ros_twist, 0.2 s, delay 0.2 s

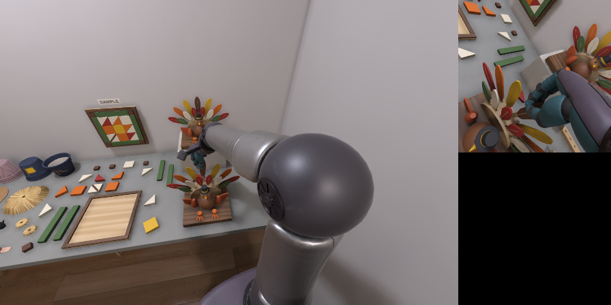R 526 71 199, 3 -4 -100, 94 34 1, 0, tips 16 40 123, 23 49 124, 6 50 125, -10 43 56, -22 42 51. Base. Head -20 40. Camera 21 125 681, 72 -26 -64, -34 -94 0

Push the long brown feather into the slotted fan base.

twist: {linear: {x: -0.006, y: -0.003, z: -0.002}, angular: {x: -0.04, y: 0.05, z: 0.41}}
gripper: {position: 0.000}
thumb: {thumb_x: 0.000, thumb_y: 0.000, thumb_z: 0.000}
index: {index_x: 0.000, index_y: 0.000, index_z: 0.000}
middle: {middle_x: 0.000, middle_y: 0.000, middle_z: 0.000}
ring: {ring_x: 0.000, ring_y: 0.000, ring_z: 0.000}
little: {little_x: 0.000, little_y: 0.000, little_z: 0.000}
cmd_vel: {linear: {x: 0.000, y: 0.000}, angular: {z: 0.00}}
head: {pan: 0.00, tilt: 0.00}
